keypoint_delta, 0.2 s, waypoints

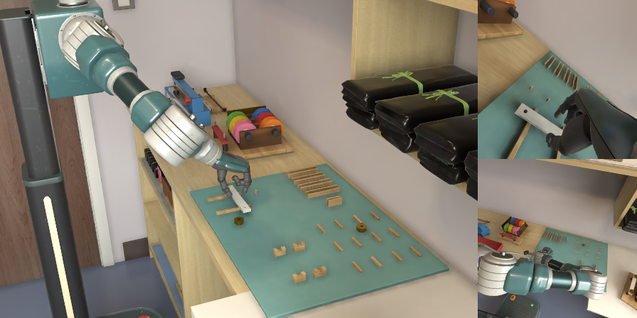R -39 786 1468, 8 100 3, 93 -9 35, 17, tips 15 24 125, 15 70 126, 7 43 74, -10 41 66, -21 39 60. Base. Camera 833, -2 43 90, 100 4 0

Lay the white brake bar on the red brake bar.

R500508500495500498504500501t500500500i499500500m500500500r500500499l500500500 B500500500
